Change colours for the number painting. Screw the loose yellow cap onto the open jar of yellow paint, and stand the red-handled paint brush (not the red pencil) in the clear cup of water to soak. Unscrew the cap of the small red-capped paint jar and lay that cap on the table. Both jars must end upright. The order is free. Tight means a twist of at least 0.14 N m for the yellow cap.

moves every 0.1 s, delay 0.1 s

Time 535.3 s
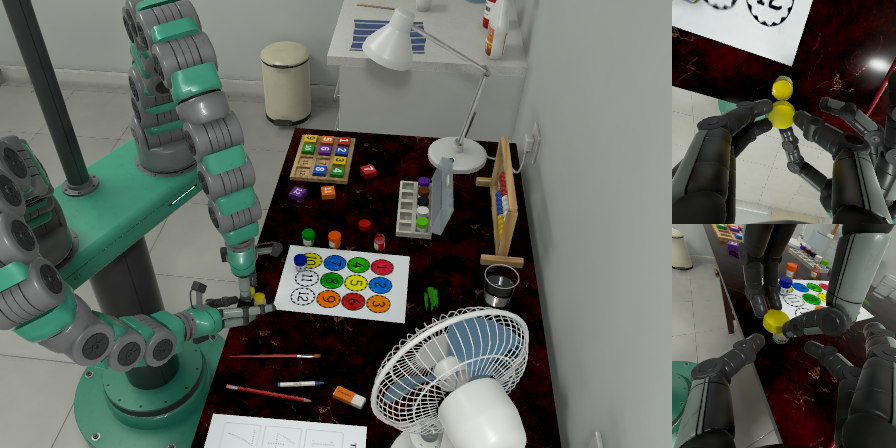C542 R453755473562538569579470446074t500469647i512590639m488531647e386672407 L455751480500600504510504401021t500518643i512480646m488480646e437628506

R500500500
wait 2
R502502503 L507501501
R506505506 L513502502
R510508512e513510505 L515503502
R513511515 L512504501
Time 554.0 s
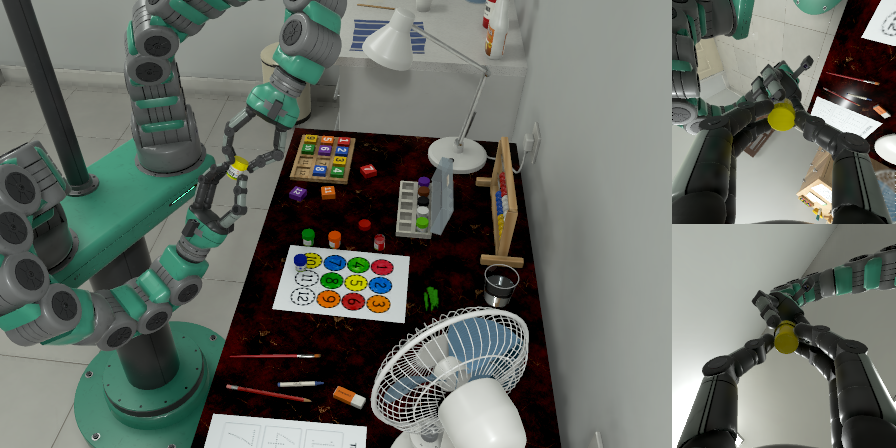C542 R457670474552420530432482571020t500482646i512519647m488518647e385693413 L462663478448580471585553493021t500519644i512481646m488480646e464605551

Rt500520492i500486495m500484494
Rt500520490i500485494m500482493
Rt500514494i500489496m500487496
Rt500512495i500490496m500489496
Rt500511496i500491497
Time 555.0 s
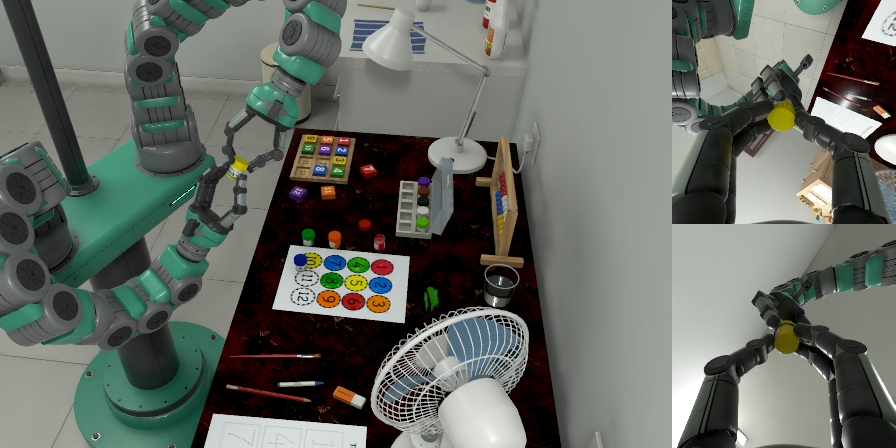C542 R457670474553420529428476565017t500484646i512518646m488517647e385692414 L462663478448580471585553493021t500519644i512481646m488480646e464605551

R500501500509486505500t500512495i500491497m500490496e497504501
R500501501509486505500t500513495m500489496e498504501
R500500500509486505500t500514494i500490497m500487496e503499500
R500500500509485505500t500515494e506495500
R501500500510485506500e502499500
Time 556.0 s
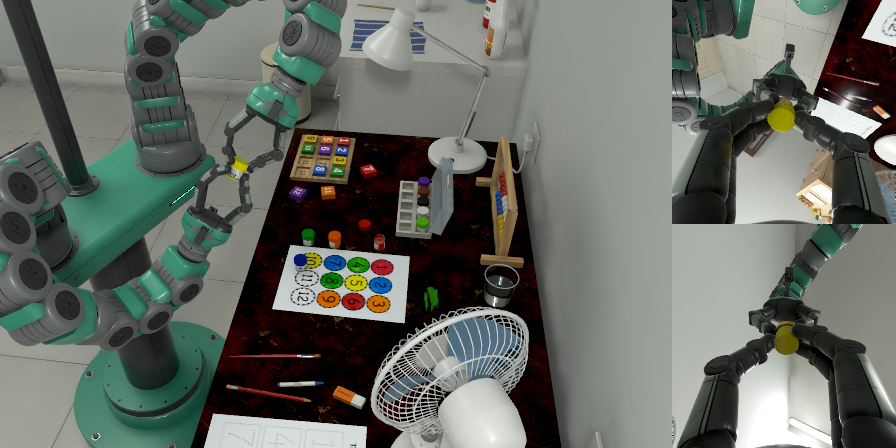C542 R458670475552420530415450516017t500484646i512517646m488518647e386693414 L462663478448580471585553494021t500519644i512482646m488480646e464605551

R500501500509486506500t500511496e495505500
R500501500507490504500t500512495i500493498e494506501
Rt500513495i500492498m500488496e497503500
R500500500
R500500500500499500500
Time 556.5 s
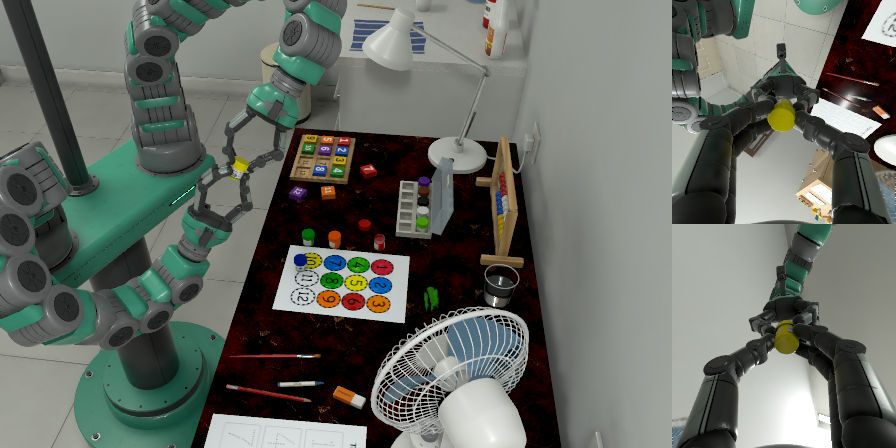C542 R458670475553420529417444497017t500484645i512517646m488517647e385694414 L462663478448580471584553494021t500519644i512482646m488480646e464605551

hold
hold
R500500500503495502500t500512496i500493498m500489496
R500500500506491503500t500519491i500487495m500483493
R500500500507489504500t500529484i500479491m500475488
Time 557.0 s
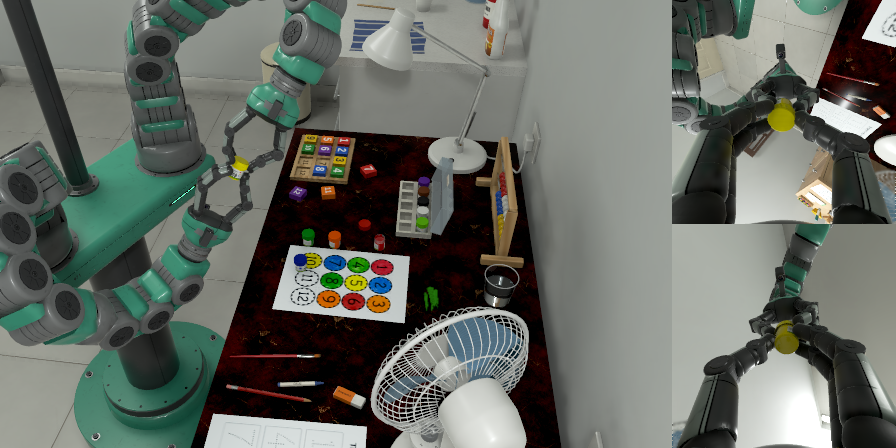C542 R458670475552420530418443490016t500484646i512516646m488517647e386693414 L462663478448580470585553494021t500519644i512482646m488480646e464605551

R500501500507489505500t500531482i500479491m500472487
R500501500507489505500m500472486
R500500499507490504500e497503500
R500500499505494502500m500471486e495506500
Ri500481491
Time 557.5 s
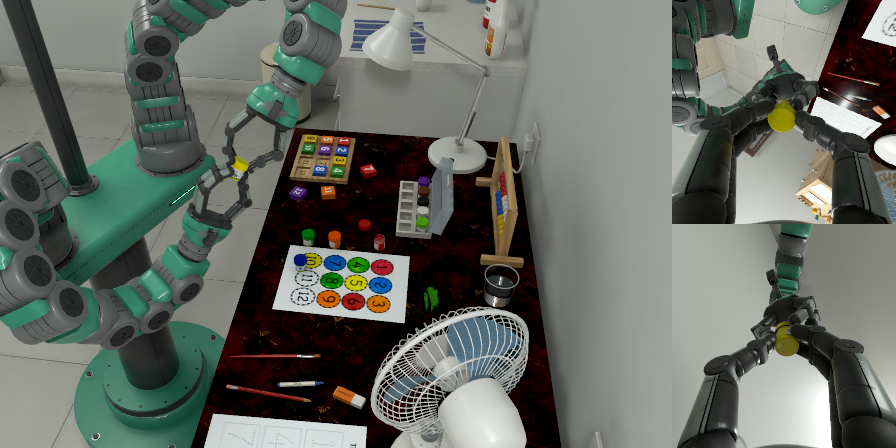C542 R458670475552420529425441471014t500485645i512514646m488518647e387693414 L462663477448580470584553494020t500519644i512482646m488480646e464605551

R500501499501499501500
hold
hold
Rt500523488i500485494m500477490
Rt500508497i500495499m500492498
Rt500499500i500501500m500501500
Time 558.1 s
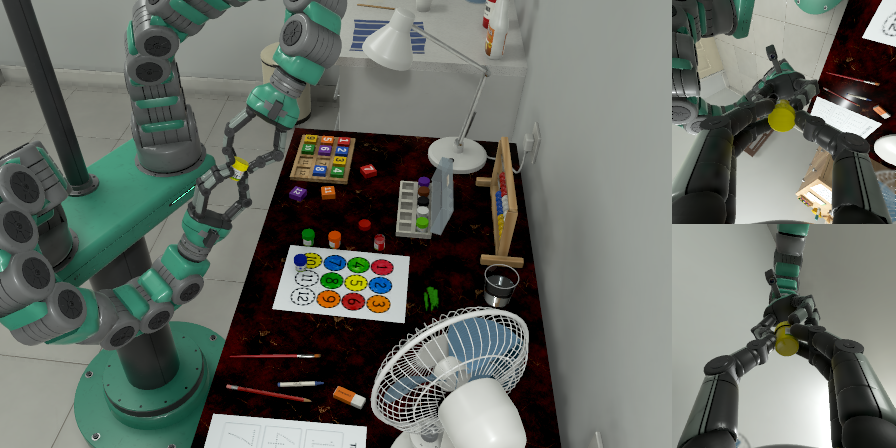C542 R458670475552420529425441470015t500485645i512514646m488518647e387693414 L462663477448580470584553494020t500519644i512482646m488480646e464605551

Rt500499500m500501500
Rt500499500i500502500m500501500
Rt500498499i500503500m500501499
Rt500495500i500507500m500505499
Rt500488500i500513500m500509499
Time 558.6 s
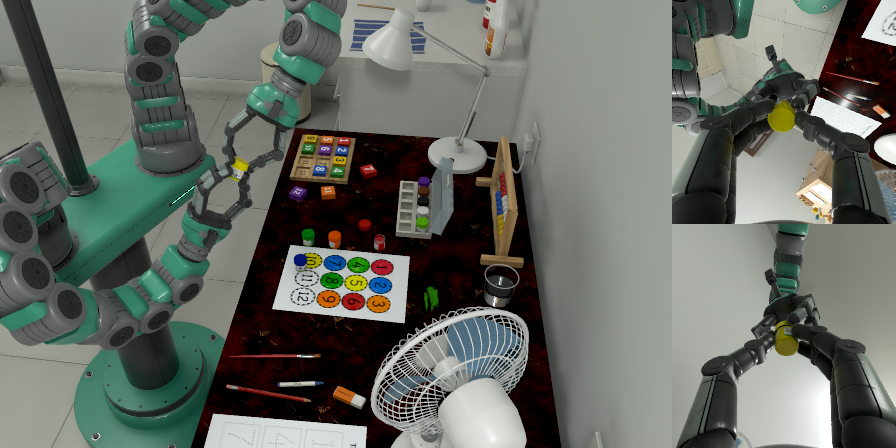C542 R458670475552420529426440470021t500481645i512518646m488521647e386693414 L462663478448580470585553493021t500519644i512482646m488480646e464605551

Ri500514500m500507499
Rt500494500i500507500
Ri500501501m500501500
hold
hold
Ri500499500
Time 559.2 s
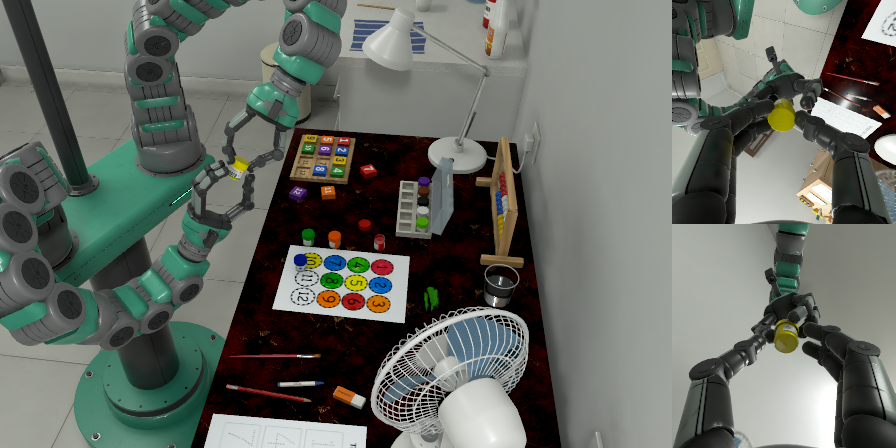C542 R458670475552420529426440470041t500471645i512529647m488528647e386693414 L462663478448580471585553493021t500519644i512482646m488480646e464605551

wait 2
R500501500
R498504499
R495508497499500500500
R492514493497502500500
R490517489494506501500
R493515484488513501500
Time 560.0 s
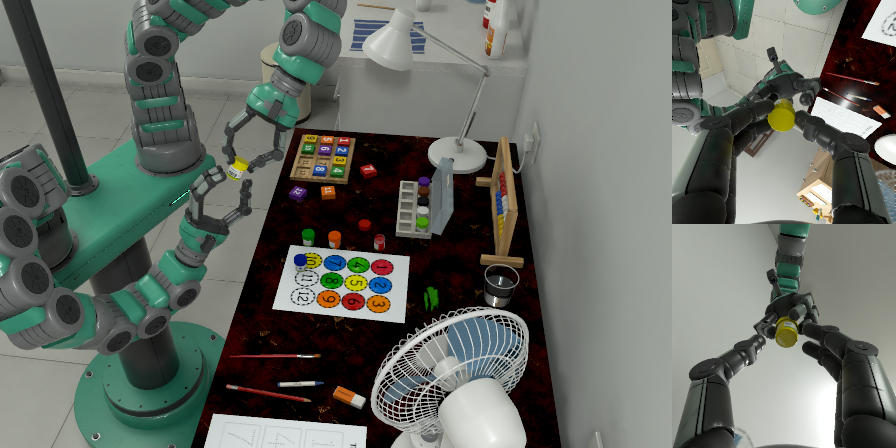C542 R455675473553421530425439473041t500471645i512528647m488528647e383696411 L462663478448580471585553493021t500519644i512482646m488480646e464605551

R498511480480520502500e465492486 L500501500
R502507477473525502500e462479486 L500507500501501498500
R504506476468528502500e455475490 L500517500501502496500
R504505475465528502500e460468492 L499532501501504492500
R504505474463526502500e463464495 L499545502502506488500
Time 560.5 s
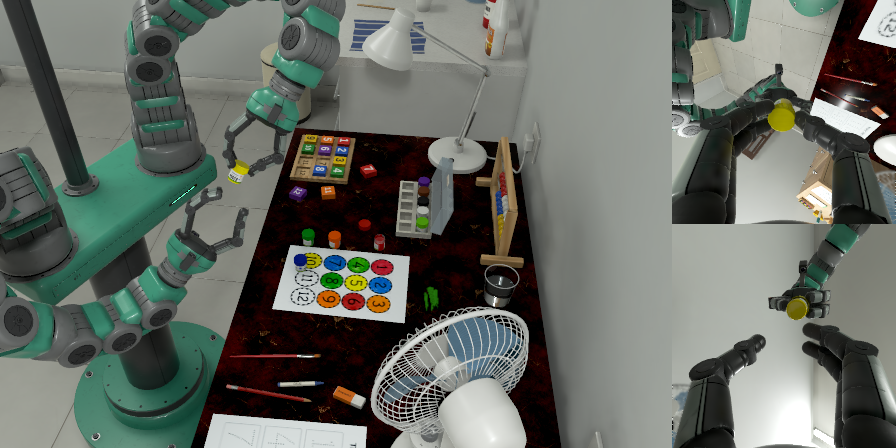C542 R456680462568436536427438530041t500471645i512528647m488528647e364688405 L462668478450582472586550492021t500519644i512482646m488480646e464606551

R503506473462523502500e463464498 L499553503503508486500t500473487i500523489m500524490
R503508473461521502500e468463500 L499557503503509485500
R502507473460519501500e475457502 L499558502503509485500
R501507473459517501500e477459504 L498558502503509485500
R500508472458515501500e477463506 L498558503504509485500
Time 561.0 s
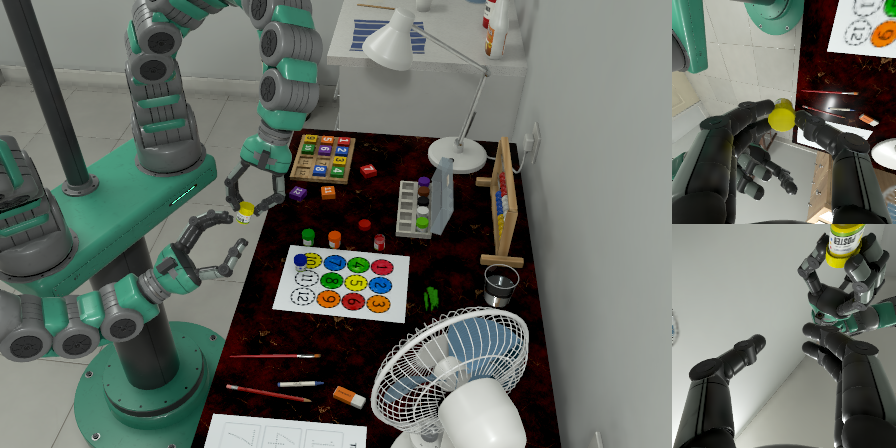C542 R457684449584465541451479584041t500471645i512528647m488528647e350668405 L462697479468593483594529480021t500519644i512482645m488480646e460610545

R499508472457513500500 L498558503505509486500
R498508475457510500500 L499559503505510486500
R498508477457510501500 L498560502505510486500
R499508480457510501500 L499558502505509487500
R499507483457509501500e485477516 L498556502505508489500
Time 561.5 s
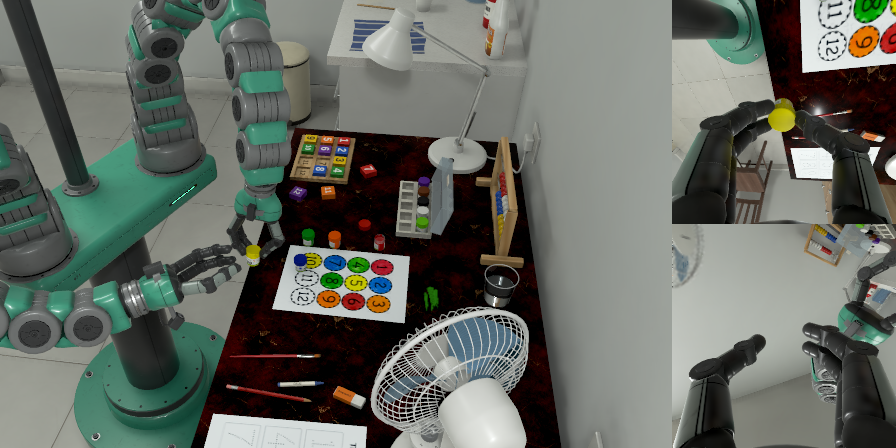C542 R457689437592492539467540585041t500471645i512528647m488528647e343656408 L462724480488599494594510467021t500519644i512482645m488480646e456616533

R498507486457507502500e488478517 L499550501503506492500
R497506486456506503500e489477518 L498546502502503495500
R497506486456504503500e492477518 L500539500501501497500
R496507487457501505500e495478518 L500534500
R495506487457499507500 L500526500
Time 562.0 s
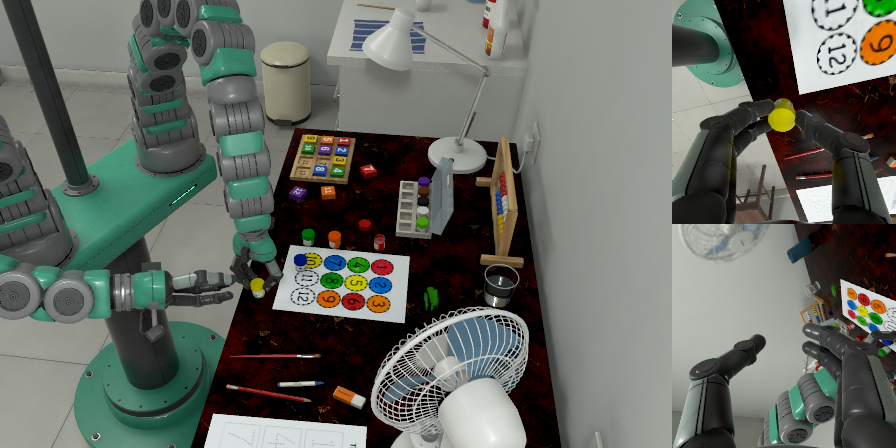C542 R456694428595522521472592529041t500471645i512528647m488528647e336643418 L461750481500600501591501459021t500519644i512482645m488480646e453630516

R494506486457497509500 L500518501
R493506486457495510500 L500510500
R493504488460494510500 L500506500
R495503492475496507500
hold
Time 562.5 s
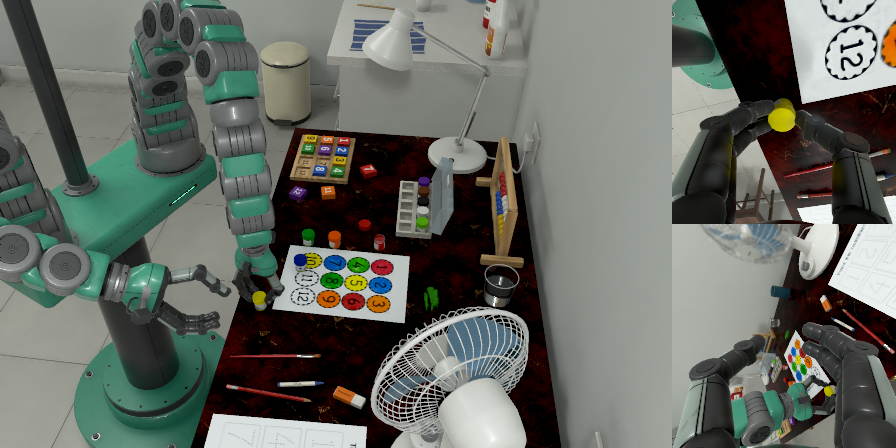C542 R452697420589546503459582460041t500471645i512528647m488528647e337631426 L461758481500600501591500459021t500519644i512482645m488481646e453634513

R500500500
R501499501500501500500
hold
R500500501500500500500
hold
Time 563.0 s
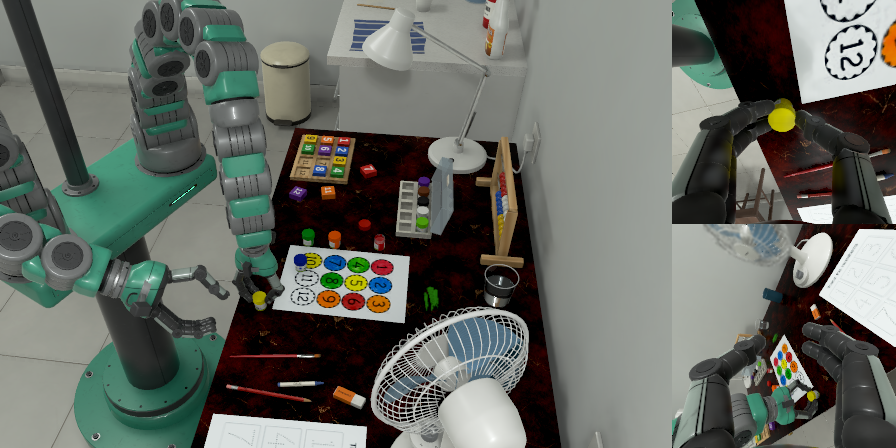C542 R452697420588547501458580457041t500471645i512528647m488528647e337631427 L461758481500600500591500459021t500519644i512482645m488481646e453634513

hold
R496502494485496506500 Lt500485495i500512496m500513496
R492504488469491512500 L500500500t500499500i500501500m500501500
R489503486461487516500 Lt500501500i500499500m500499500
R488504485462486517500 Lt500501499i500499500m500498500
R488502485465486518500 Lt500501500i500499500m500498500
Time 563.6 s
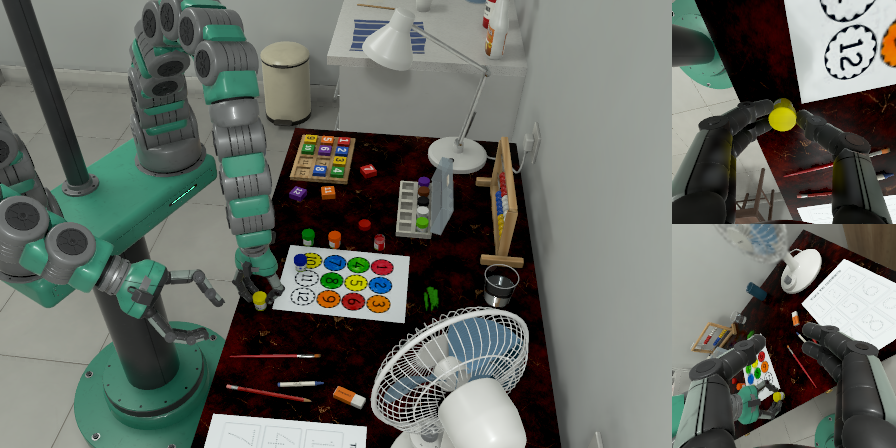C542 R448699416580560491456548424041t500471645i512528647m488528647e345617436 L461757481500600500591500459025t500522645i512480646m488479646e453634513

R489501486469487517500 L500499500t500502500i500498500m500497500
R492500490476489514500 L500497500t500506500i500493500m500494500
R494501493484493510500 L499494500t500507500i500492500
R497501496492497505500 L499487500t500505500i500494500
L500482500t500502501
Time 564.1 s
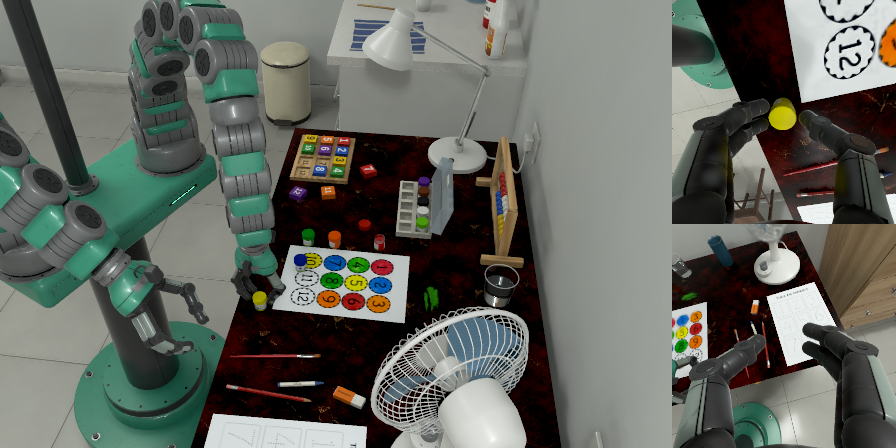C542 R444700410568570478466503406041t500471645i512528647m488528647e354608446 L461756481500600500591500459036t500527645i512475646m488474646e453633514

L501486500
Li500500501
hold
hold
L499500500
Lt500507502i500494501m500493502
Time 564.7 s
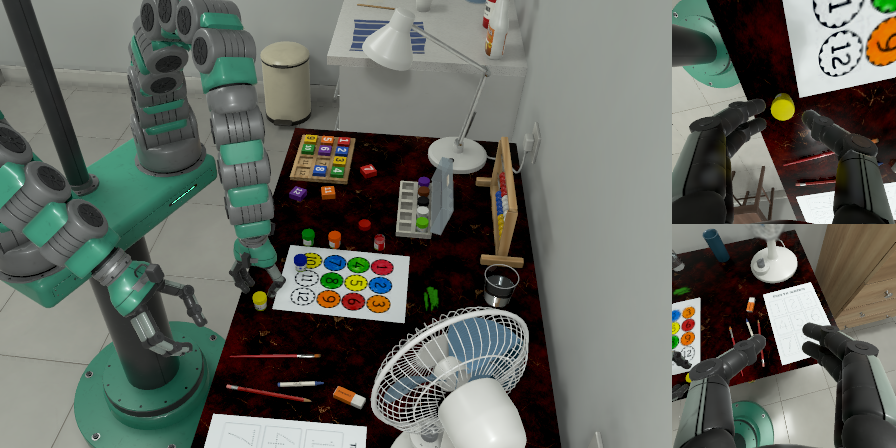C542 R444700410567571476466500406041t500471645i512528647m488528647e355608446 L461751481500600500591500459040t500529646i512472647m488472646e452630516

Lt500521504i500479503m500479504
Lt500534502i500468502m500468502
Lt500537498i500462498m500462498
Li500473497
Lt500515497i500485497m500485497
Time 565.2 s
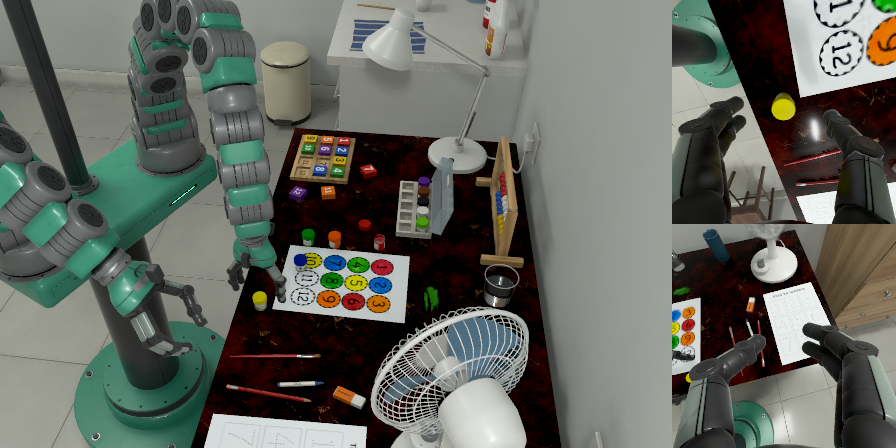C542 R444700410567571476466500406041t500471645i512528647m488528647e355608446 L461751481500600500591500459114t500566648i512435649m488435649e452630516

Lt500507498
Lt500503499
L500499500t500497500i500502500m500502500
L500495500t500491500i500508500m500508500
L500489500t500488500i500511500m500512500
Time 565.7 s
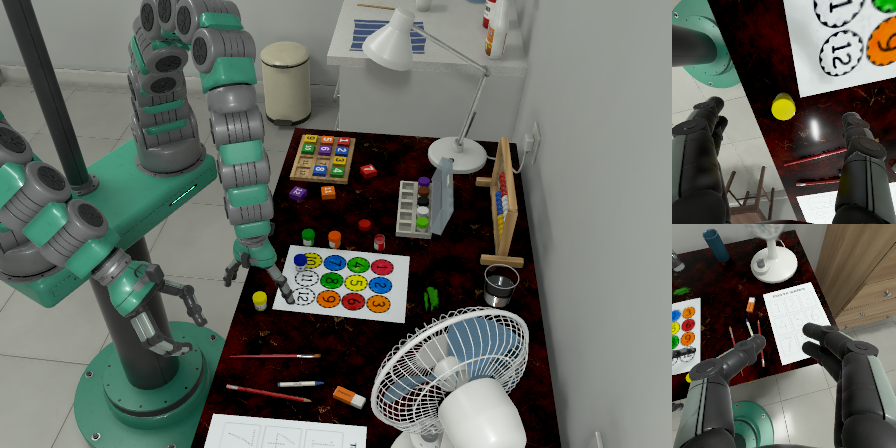C542 R444700410567571476466500406041t500471645i512528647m488528647e355608446 L461751481500600500591500459126t500574646i512428647m488428647e452629517

L501480498500497500500t500490499i500510499m500511499
L501474495500491500500t500492499i500510499m500510499
L502476488500480500500t500493500i500510500m500511500
L504482480500468500500t500494500i500512500m500512500
L505490474500458500500t500494500i500512500m500513499
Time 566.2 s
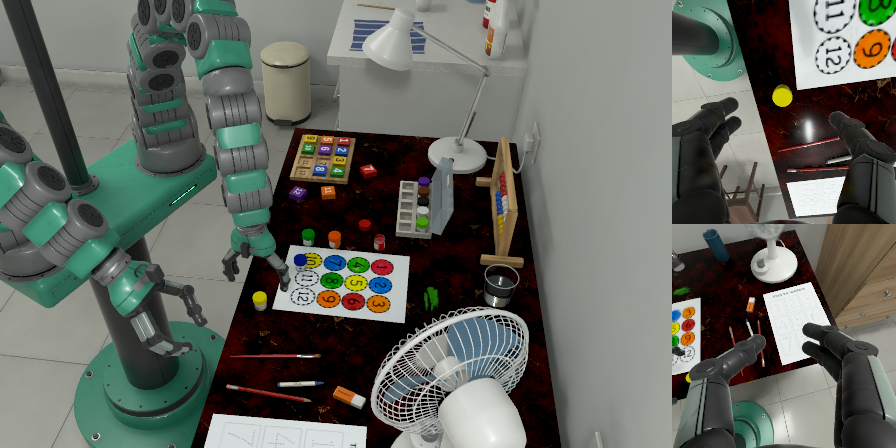C542 R444700410567571476466500406041t500471645i512528647m488528647e355608446 L462741478500600500597500477095t500558646i512445647m488446647e449623517

L505495470500452500500t500493500i500511496m500512494
L505497468500450499500t500492500i500512491m500513488
L505497469500449499500t500491500i500513485m500512486
L505497470500449499500t500491496i500511488m500511490
L505497469499449499500t500491492i500510493m500510495
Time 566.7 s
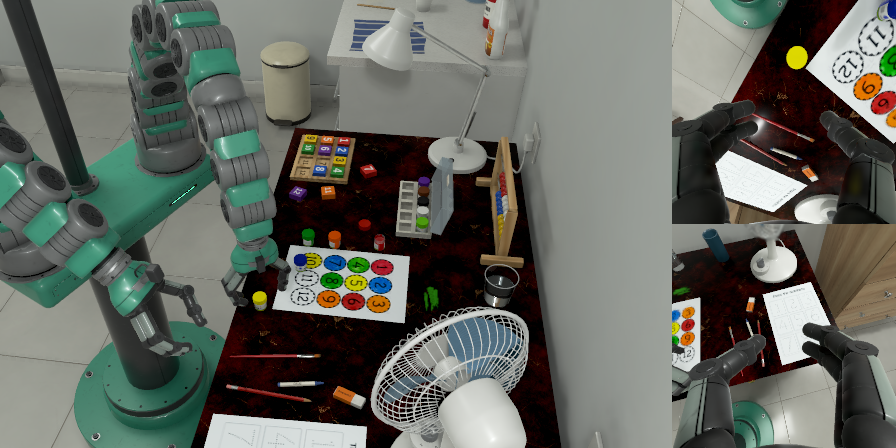C542 R444700410567571476466500406041t500471645i512528647m488528647e355608447 L464738464500600501586500551066t500548646i512464638m488466636e445624505

L505498469499449500500t500491489i500510498m500509499
L505498470499451500500t500488487i500506499m500506499
L504505476499459500500t500490491i500505499
L503514481499468499500t500492495
L502524489500481499500t500494499
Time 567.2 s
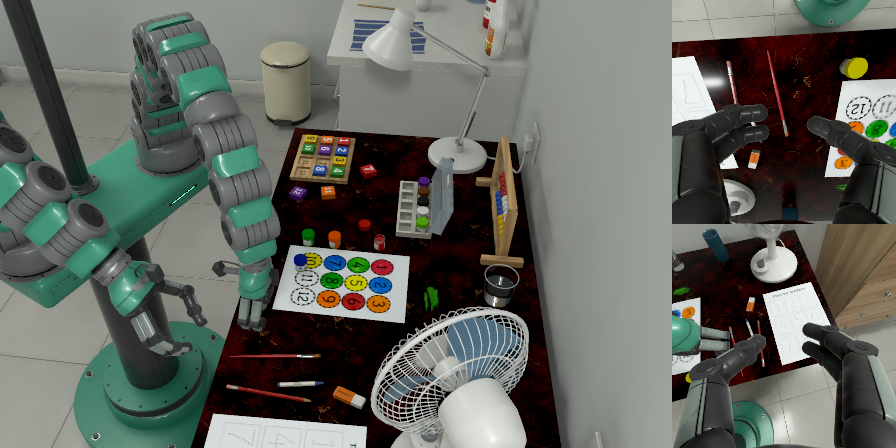C542 R444700410567571476466500406041t500471645i512528647m488528647e355608447 L466738448500600500513500599036t500530630i512477631m488477630e443631492

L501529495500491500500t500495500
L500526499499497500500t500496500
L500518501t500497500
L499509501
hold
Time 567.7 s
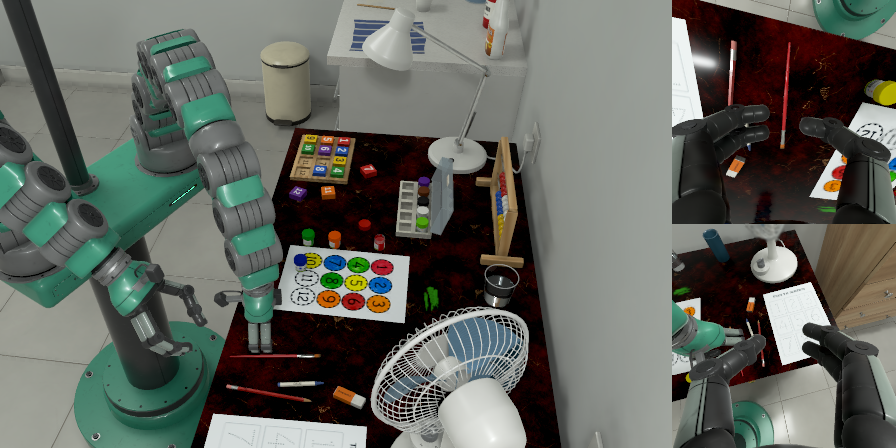C542 R444700410567571476466500406041t500471645i512528647m488528647e355608446 L467750446500600500499500600029t500524629i512478630m488478630e444638488

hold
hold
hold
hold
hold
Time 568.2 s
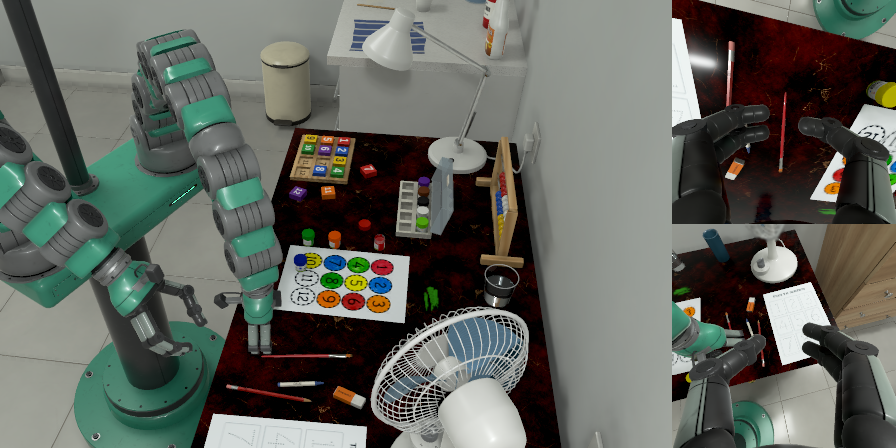C542 R444700410567571476466500406041t500471645i512528647m488528647e355608446 L467750446500600500499500600028t500523629i512478630m488478630e444638488

L505501500
L512503501
L522506501
L531508502
L536508502500501500500
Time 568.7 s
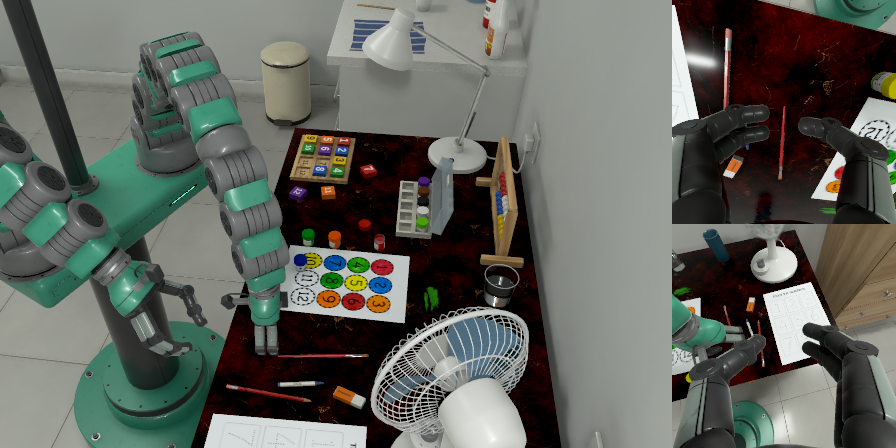C542 R444700410567570476466500406041t500471645i512528647m488528647e355608446 L473752446500600500499500600028t500523629i512478630m488478630e450642488

L535507502
L527507502
L517506501
L508502500
hold
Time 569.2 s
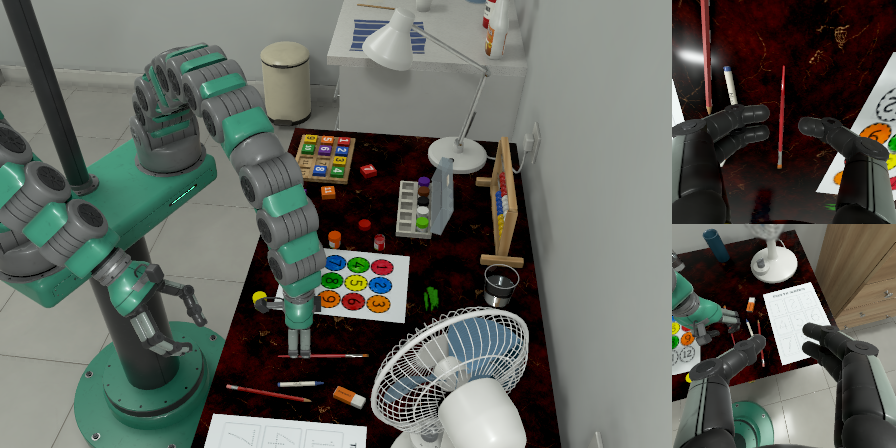C542 R444700410567570476466500406041t500471645i512528647m488528647e355608446 L486755447499600501500499600028t500523629i512478630m488478630e459646489

hold
hold
L504503499t500498500i500503500m500502500
L508508499t500496500i500505500m500505500
L513515499500499500500t500496500
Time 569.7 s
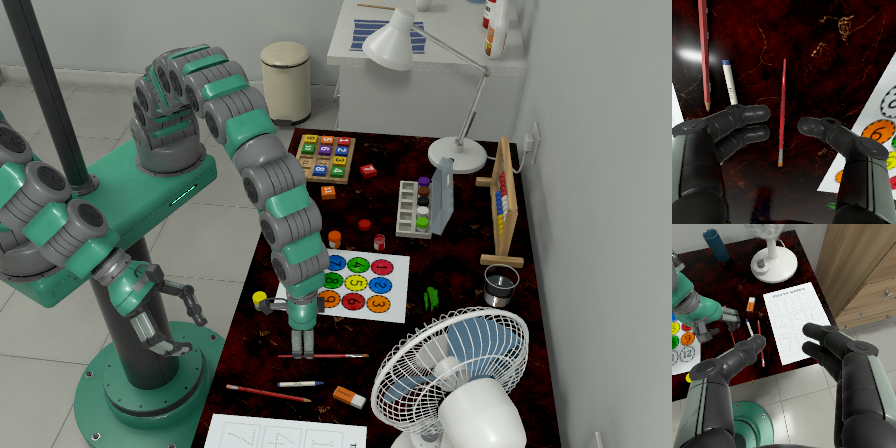C542 R444700410567571476466500406041t500471645i512528647m488528647e355608446 L488756447500600500500500600025t500521630i512480630m488479630e461648488

L516520499t500496500i500503500m500504500
L513522499t500497498i500503499m500503499
L508520499t500501500i500501500m500501500
L503515500t500498498i500503499m500503499
L501512501t500492496i500507497m500507497
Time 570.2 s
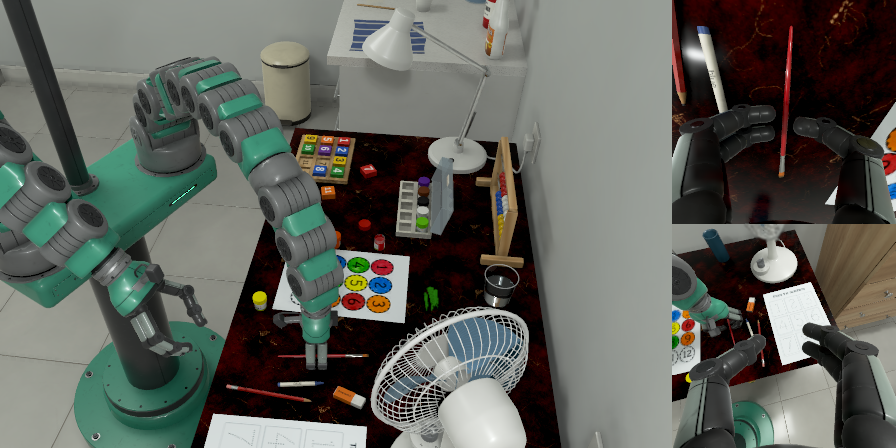C542 R444700410567571476466500406041t500471645i512528647m488528647e355608446 L494765446499600501500499600018t500518629i512484630m488483630e465655487

L500508501t500499500i500501500m500501500
L500505500t500502502i500497501m500498501
Li500496502m500496502
L499502501500499500500t500503502i500496502m500496502
L499502501t500503502i500496502m500496502
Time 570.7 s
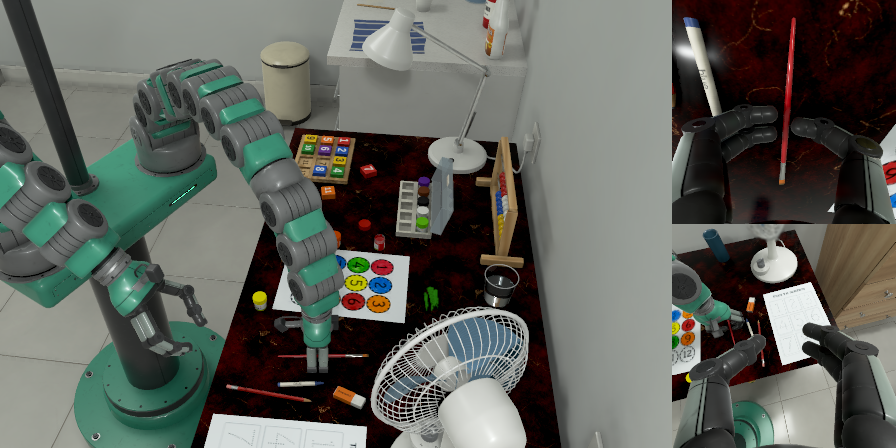C542 R444700410567571476466500406041t500471645i512528647m488528647e355608446 L494768446500600500499500600013t500516628i512485629m488485629e466657486

Li500496502m500497502
Lt500498502i500500502m500500502
Lt500496501i500503501m500503501
Li500504501m500504501
Lt500496500i500505500m500505500
Li500504501m500504501
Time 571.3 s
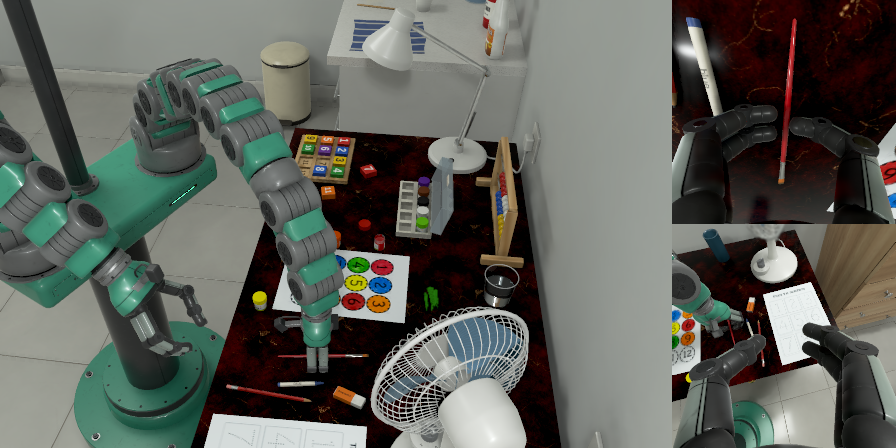C542 R444700410567571476466500406041t500471645i512528647m488528647e355608446 L494767446500600500499500600009t500513629i512487630m488487630e466657486

Lt500497501i500504501m500504501
Lt500497501i500504501m500504501
Lt500497500i500505500m500505500
Lt500501500i500500501m500505500
Lt500500499i500501499m500501499
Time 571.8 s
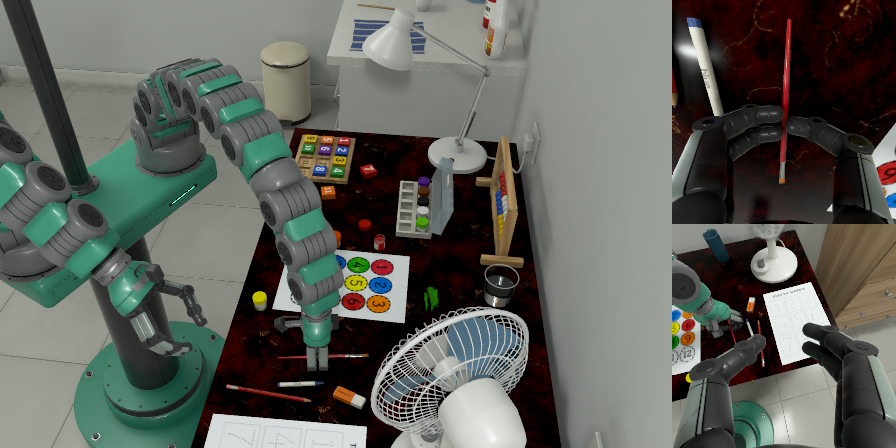C542 R444700410567571476466500406041t500471645i512528647m488528647e355608446 L494767446500600500499500600001t500510629i512492631m488492631e466657486

Lt500498498i500502499m500501499
hold
Lt500497499
hold
hold
